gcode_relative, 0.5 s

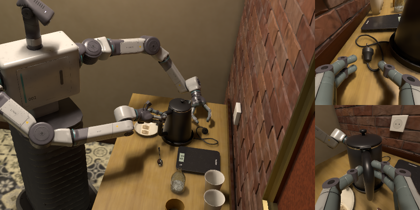R 371 475 193, 9 93 -35, 99 -10 0, 16, tips 0 -16 144, 12 16 146, -12 18 146. L 391 762 46, 80 -35 -49, -51 -83 -23, 43, tips 0 30 145, 12 -30 146, -12 -30 146. Camera 1429 -422 1286, -62 51 -60, 60 80 5

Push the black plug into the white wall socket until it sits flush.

T1 G91 G1 X0.4 Y0.2 Z-0.2 A0.0 B0.0 C0.0 S1.2
T2 G91 G1 X33.8 Y-15.1 Z-21.8 A-0.2 B0.0 C0.3 S46.0
T2 M100 (thumb) 0.0 8.3 0.9
T2 M100 (index) 0.0 -6.1 0.9
T2 M100 (middle) 0.0 -5.2 0.9
